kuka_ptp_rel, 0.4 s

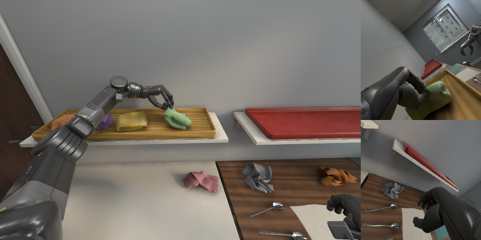R joints 38 61 -41 135 25 -77 60, 452 -240 301, 34 0 -94, 94 0 34, 30, tips 15 24 124, 21 69 125, 4 69 125, -12 70 121, -28 72 110. L joints 75 56 -48 56 137 -76 -67, 568 348 462, 29 -58 -77, -34 68 -64, 3, tips 17 -34 123, 21 -52 126, 5 -53 127, -12 -47 122, -28 -49 109. Torso joints 394. Base. Head 27 30. Camera 73 42 732, 77 39 -50, 45 -89 0

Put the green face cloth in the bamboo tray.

R: PTP_REL {A1 0.01, A2 -0.02, A3 -0.01, A4 -0.07, A5 0.01, A6 0.04, A7 -0.03}
R: GRIP(30.7)
L: PTP_REL {A1 -0.68, A2 1.89, A3 0.17, A4 -1.26, A5 -0.81, A6 -3.24, A7 -1.33}
L: GRIP(0.0)
